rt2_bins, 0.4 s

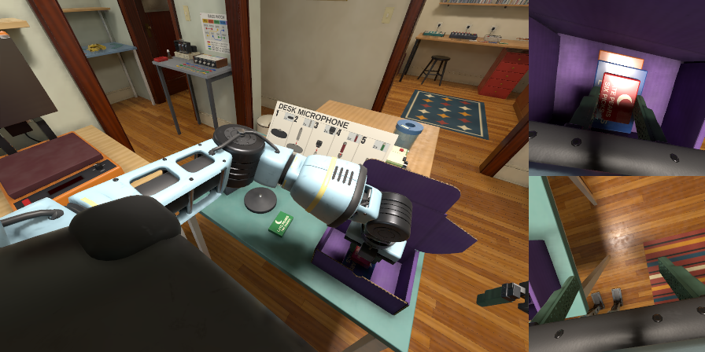R 518 -267 928, 21 1 -98, 1 -100 -1, 108. L 521 5 862, 22 -2 -98, 0 -100 2, 45. Base. Head 37 42. Camera 149 51 1379, 59 45 -67, 61 -80 0

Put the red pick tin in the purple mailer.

0 128 128 128 128 128 128 5 128 128 118 128 128 128 110 128 128 128 128 128
